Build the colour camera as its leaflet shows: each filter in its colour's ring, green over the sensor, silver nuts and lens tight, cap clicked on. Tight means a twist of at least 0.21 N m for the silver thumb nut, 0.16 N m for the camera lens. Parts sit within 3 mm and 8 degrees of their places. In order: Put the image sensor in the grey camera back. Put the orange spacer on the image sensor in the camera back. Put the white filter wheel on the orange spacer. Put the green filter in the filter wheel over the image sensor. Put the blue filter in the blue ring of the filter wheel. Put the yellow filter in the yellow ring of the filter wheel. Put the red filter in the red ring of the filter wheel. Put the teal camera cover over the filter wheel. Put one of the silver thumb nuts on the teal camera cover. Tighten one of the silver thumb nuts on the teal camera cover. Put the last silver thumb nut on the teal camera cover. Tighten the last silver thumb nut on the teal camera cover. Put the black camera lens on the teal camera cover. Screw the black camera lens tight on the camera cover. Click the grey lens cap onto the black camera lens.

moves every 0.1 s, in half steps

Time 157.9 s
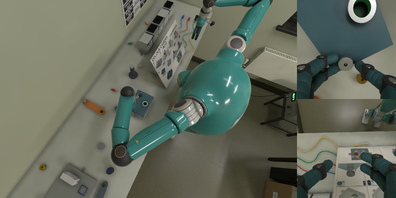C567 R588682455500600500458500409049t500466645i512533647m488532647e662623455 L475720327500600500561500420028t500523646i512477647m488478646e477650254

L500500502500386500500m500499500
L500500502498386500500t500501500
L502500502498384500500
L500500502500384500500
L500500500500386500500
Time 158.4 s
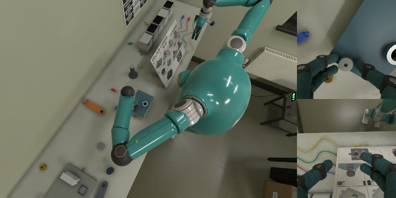C567 R588682455500600500458500409049t500466645i512533647m488532647e662623455 L475720328500600500598500518029t500524646i512477647m488478646e476650254

L500500500500384500500
L500500502500384500500
L498500502498386500500
L498500502498386500500
L498500500500384500500e500496500
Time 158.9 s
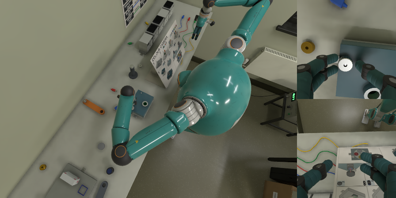C567 R588682455500600500458500409049t500466645i512533647m488532647e662623455 L475720328500600500529500596030t500524646i512477647m488477646e476652254

L498500500500384500500
L498500500500386500500
L500500500500384500500
L498500498500384500500
L498500498498386498500
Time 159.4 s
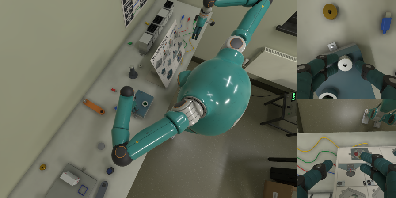C567 R588682455500600500458500409049t500466645i512533647m488532647e662624455 L474720328500600500427500569030t500524646i512477647m488477646e476652254

L500500498498384498500
L500500498498384500500
L500500498500386500500e502494500
L500500498500386500500
L500500498498386500500
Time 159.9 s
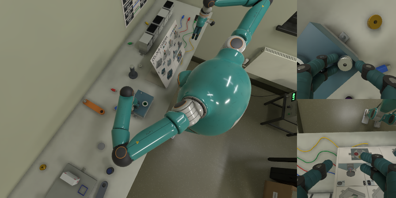C567 R588682455500600500458500409049t500466645i512533647m488532647e662623454 L474720327500600500406500467030t500524646i512477647m488477646e477652253

L502502500498384500500t500495500i500504500m500503501
L502502500500384500500i500505500m500504501
L502502498500394500500t500495500i500505500m500505500
L500502498500434500500t500495500i500505500m500506500
L500502500500476500500t500494498i500504498m500505498
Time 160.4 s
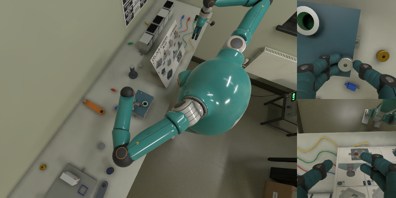C567 R588682455500600500458500409049t500466645i512533647m488532647e662623455 L474721327500600500462500407021t500519646i512482647m488481647e477653253

Lt500483493i500513495m500514495
Lt500473486i500520491m500521491
Lt500479490i500516494m500517494
Lt500481492i500514495m500515495
L498500500500524500500t500481491i500515494m500515494
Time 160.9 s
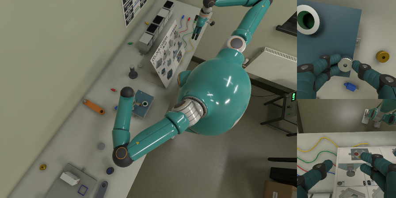C567 R588682455500600500458500409049t500466645i512533647m488532647e662623455 L474721327500600500461500408017t500517645i512483646m488483646e477653253

L498500500500566500500
L498500502500594500500
L498500502500604500500
L498500502500604500500
L500500502500604500500t500480491i500516494m500516494e496492504
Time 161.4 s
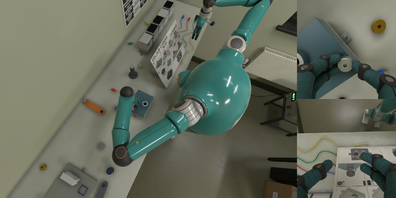C567 R588682455500600500458500409049t500466645i512533647m488532647e662623455 L474721327500600500403500474017t500517645i512483646m488482646e477653254

L500500502502606500500t500477489i500518493m500519493
L500500502502606500500t500480491i500516494m500516494
L500500502500604500500
L500500502500604500500
L500500502502604500500
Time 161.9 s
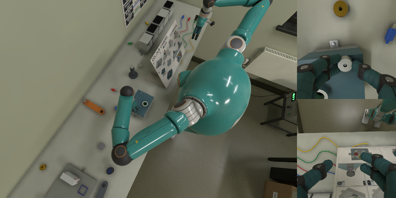C567 R588682455500600500458500409049t500466645i512533647m488532647e662624455 L474721328500600500426500567017t500517645i512483646m488482646e476652254

L502500500502604500500
L502500500502606500500
L500500500500606500500
L500500500500604502500
L502500500502604502500
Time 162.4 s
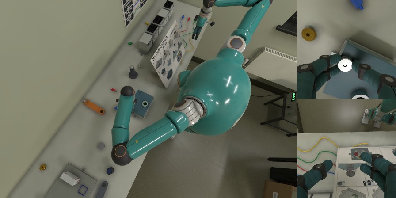C567 R588682455500600500458500409049t500466645i512533647m488532647e662624455 L475721328500600500516500599017t500517645i512483646m488483646e476652255

L500500498502592500500t500477489i500518493m500519493
L500500498500568500500t500478490m500518493
L500500500500552500500t500477489
L500500500500548500500t500474487i500521491m500519492
L498500500502542500500t500472485i500525489m500520491
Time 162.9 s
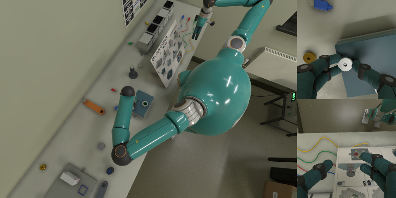C567 R588682455500600500458500409049t500466645i512533647m488532647e662624455 L475721328500600500568500573017t500517645i512482646m488484646e476652254

L500500500500488500500i500523490
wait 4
Lt500482492i500515495m500514495
Lt500496498i500504499m500503499
Lt500501500i500499500m500499500
L500498500t500502500i500498500m500498500
Lt500503500i500496500m500497500
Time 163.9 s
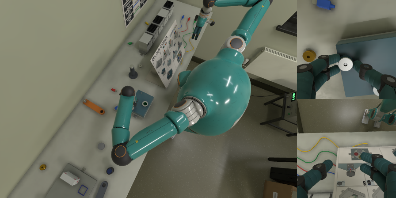C567 R588682455500600500458500409049t500466645i512533647m488532647e662624455 L475721328500600500561501579022t500520645i512480646m488481647e476652254

L500500500t500503500i500497500m500497500
Li500497500
Lt500502500m500497500
Lt500502500
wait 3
L500490500
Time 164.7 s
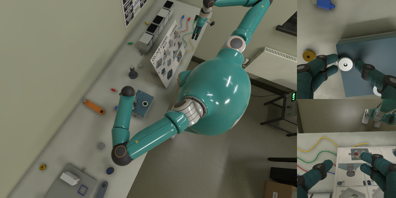C567 R588682455500600500458500409049t500466645i512533647m488532647e662624455 L475721328500600500561501579030t500524645i512477646m488477647e476652254

L500476502500498500500
L500460520500488500500
L503446540500474500500
L505430562500452500500
L507418580498434500500t500504500i500497500m500497500
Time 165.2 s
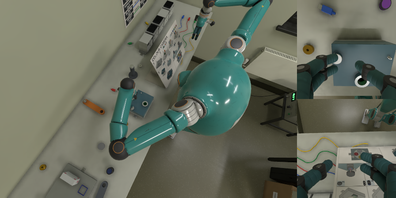C567 R588682455500600500458500409049t500466645i512533647m488532647e662624455 L476708336500600500543500590030t500524645i512477646m488477647e472653262

L509420592498426498500
L509426598500422500500i500497500m500497500e463482613
L512434601500422500500e473452612
L512442605500422500500e483442613
L511450610500422500500e493446614
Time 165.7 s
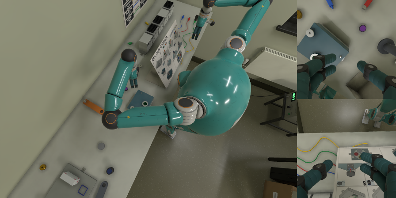C567 R588682455500600500458500409049t500466645i512533647m488532647e662624455 L479688363501600500472501596037t500528645i512474647m488474647e463646293

L511454613500422502500e505444612
L511456615500422502500e515450611
L511458615500422502500
L511462613500422500500e530466607
L511460613502422502500e542452602
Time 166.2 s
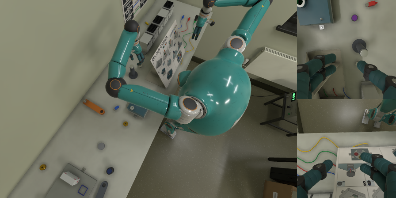C567 R588682455500600500458500409049t500466645i512533647m488532647e662624455 L481676395501600499414501551037t500528645i512474647m488473647e468634324

L511464615502422504500e552456603
L511478615502422502500
L510520604502422502500
L508558586502428502500
L504586552502448502500
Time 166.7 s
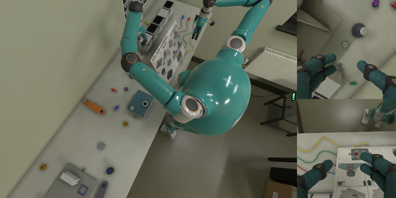C567 R588682455500600500458500409049t500466645i512533647m488532647e662624455 L484677424500600499402500480037t500528645i512474647m488473647e483630351

L500596520502470502500
L498596504502488500500
L500592500
L500590500
L500588500
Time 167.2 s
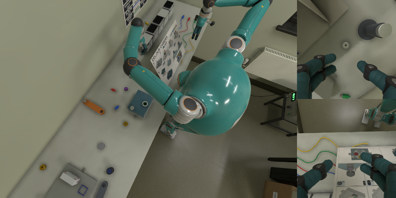C567 R588682455500600500458500409049t500466645i512533647m488532647e662624455 L484703427500600500406500467037t500528645i512474647m488473647e482643353

L500588500
L500586498
L500586500
L500584500
L502568500
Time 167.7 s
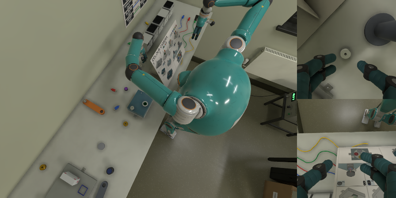C567 R588682455500600500458500409049t500466645i512533647m488532647e662624455 L484727427500600500406500467037t500528645i512474647m488473647e483657354

L500548500
L500524500
hold
L500500500
hold
L500502500
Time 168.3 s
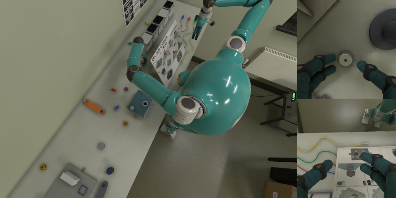C567 R588682455500600500458500409049t500466645i512533647m488532647e662624455 L484734427500600500406500467037t500528645i512474647m488473647e484660354

L500512500
L498522500
L498522500
L500516500
L502510500
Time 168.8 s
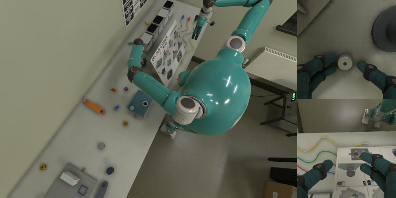C567 R588682455500600500458500409049t500466645i512533647m488532647e662624455 L484738427500600500406500467037t500528645i512474647m488473647e485663355

L500504500
hold
Lt500497500i500504500m500504500
Lt500489500i500512500m500512500
Lt500489500i500512500m500512500
Lt500498499i500502499m500502499
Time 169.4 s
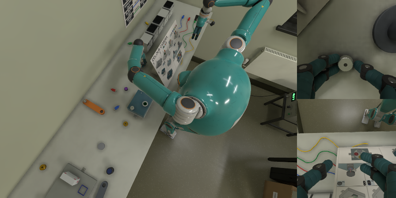C567 R588682455500600500458500409049t500466645i512533647m488532647e662624455 L484738427500600500406500467021t500520645i512482647m488482647e485663355

Lt500489496i500509497m500509497
Lt500477490i500517493m500517493
Lt500471485i500523490m500523490
hold
Lt500473486i500524490m500523490
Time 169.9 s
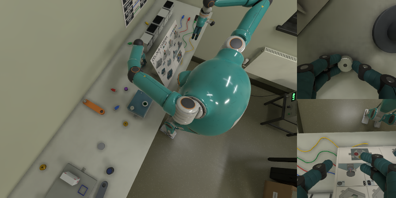C567 R588682455500600500458500409049t500466645i512533647m488532647e662624455 L484738427500600500406500467017t500517644i512483646m488483646e485663355

hold
hold
L500478500
L500452500
L500430500
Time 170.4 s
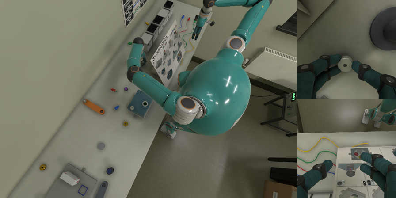C567 R588682455500600500458500409049t500466645i512533647m488532647e662624455 L484733427500600500406500467017t500517644i512483646m488483646e484660354

L500420500
L500414500
L500414500
L500414500
L500414500
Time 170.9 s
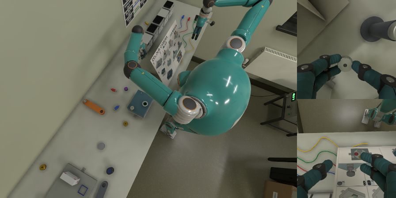C567 R588682455500600500458500409049t500466645i512533647m488532647e662624455 L484710427500600500406500467017t500517644i512483646m488483646e481647353

L500412500
L498412500498498500500
L498406500498484500500
L498396500500470500500
L493388495500454500500
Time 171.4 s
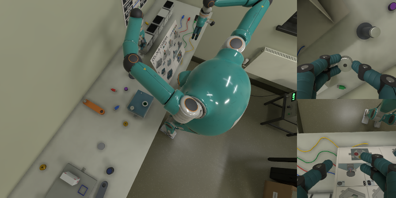C567 R588682455500600500458500409049t500466645i512533647m488532647e662624455 L484684427500600500410500456017t500517644i512483646m488483646e484633353

L482392486500440500500
L458426465500436500500
L440472447500438500500
L451530457498452500500
L475576479498470500500
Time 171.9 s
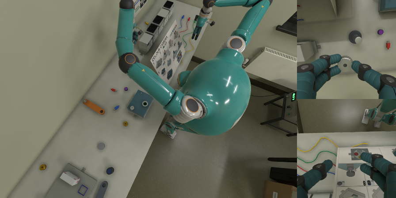C567 R588682455500600500458500409049t500466645i512533647m488532647e662624455 L474670418500600500446500416017t500517644i512483646m488483646e480626345

L493594495500486500500
L500584500
L502568500
L500548500
L500524500
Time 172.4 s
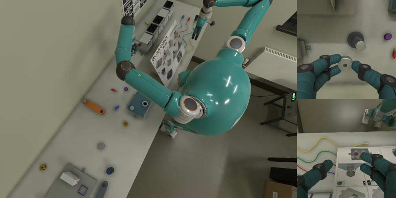C567 R588682455500600500458500409049t500466645i512533647m488532647e662624455 L473691417500600500452500412017t500517644i512483646m488483646e475636343

L500508500
hold
L500500500
hold
B496503500
B489509500
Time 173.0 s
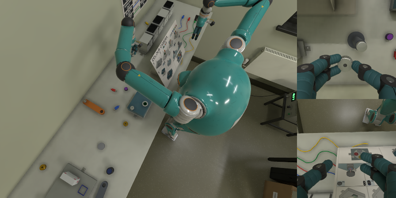C567 R588682455500600500458500409049t500466645i512533647m488532647e663624454 L473692417500600500451500413017t500517644i512483646m488483646e476637342

B482515500
B475521500
B468526499
B464530499
B461533500
